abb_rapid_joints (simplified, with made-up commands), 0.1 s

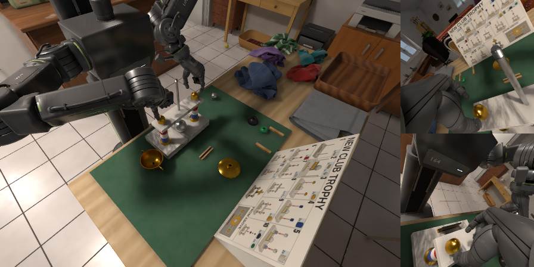R joints 106 43 -94 105 137 -77 -66, 403 -82 215, 0 0 -100, -58 81 0, 25, tips 12 13 104, 12 66 106, 5 36 62, -8 33 56, -18 33 50. L joints 147 23 -124 133 92 -71 122, 402 85 215, 0 0 -100, -92 -38 0, 26, tips 12 -12 104, 12 -66 106, 6 -36 62, -8 -34 55, -18 -33 50. Torso joints 643. Base. Camera 777 -321 657, -39 47 -79, 74 67 3
T_ROB_R: MoveAbsJ [106.2,42.6,-94.5,104.9,136.5,-77.1,-66.3], v10, fine, tool0;
T_ROB_R: g_MoveTo 25.2;
T_ROB_R: Set_thumb [12.0,13.2,104.4];
T_ROB_R: Set_index [12.3,65.8,105.6];
T_ROB_R: Set_middle [5.1,36.3,62.1];
T_ROB_R: Set_ring [-8.5,33.4,55.6];
T_ROB_R: Set_little [-17.6,33.0,49.7];
T_ROB_L: MoveAbsJ [146.5,22.6,-124.1,132.9,91.7,-71.1,121.7], v10, fine, tool0;
T_ROB_L: g_MoveTo 26.1;
T_ROB_L: Set_thumb [12.3,-12.4,104.5];
T_ROB_L: Set_index [12.3,-66.0,105.7];
T_ROB_L: Set_middle [5.6,-36.2,62.2];
T_ROB_L: Set_ring [-8.5,-33.5,55.4];
T_ROB_L: Set_little [-18.1,-33.1,50.1];
Set_torso [643.2];
Set_base [0.0,0.0,0.0];

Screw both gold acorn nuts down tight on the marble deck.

T_ROB_R: MoveAbsJ [105.9,42.8,-94.7,105.2,136.2,-76.7,-66.5], v20, fine, tool0;
T_ROB_R: Set_thumb [12.1,13.3,104.4];
T_ROB_R: Set_index [12.4,66.2,105.4];
T_ROB_R: Set_middle [5.1,36.3,62.3];
T_ROB_R: Set_ring [-8.5,33.4,55.4];
T_ROB_R: Set_little [-17.3,33.0,49.8];
T_ROB_L: MoveAbsJ [146.1,22.4,-124.5,133.1,91.0,-70.8,122.3], v20, fine, tool0;
T_ROB_L: g_MoveTo 26.0;
T_ROB_L: Set_thumb [12.5,-12.0,104.5];
T_ROB_L: Set_index [12.3,-66.3,105.7];
T_ROB_L: Set_middle [5.6,-36.2,62.3];
T_ROB_L: Set_ring [-8.5,-33.6,54.9];
T_ROB_L: Set_little [-17.9,-33.1,50.1];
Set_torso [646.4];
Set_base [-0.1,0.1,0.0];
